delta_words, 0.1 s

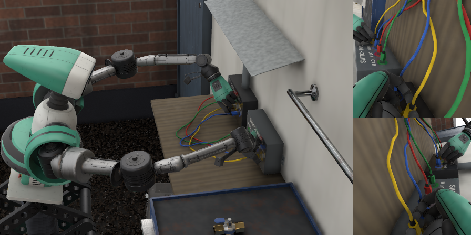R 267 1054 1453, 59 79 16, -28 1 96, 2, tips 19 35 105, 18 59 109, 7 45 62, -10 43 56, -22 42 51. L 210 1054 1793, 60 79 14, -6 -13 99, 2, tips 19 -35 106, 20 -59 109, 7 -45 63, -10 -43 56, -22 -42 51. Base. Camera 2020, 0 52 85, 100 1 0

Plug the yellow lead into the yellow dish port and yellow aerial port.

R left 1 up 2 near 2 tipaway 0 open 1t500499500i500501500m500500500r500500500l500500500 L up 2 away 1 tipaway 0 open 1t500502500i498499500m500501500r500500500l500500500 B500500500
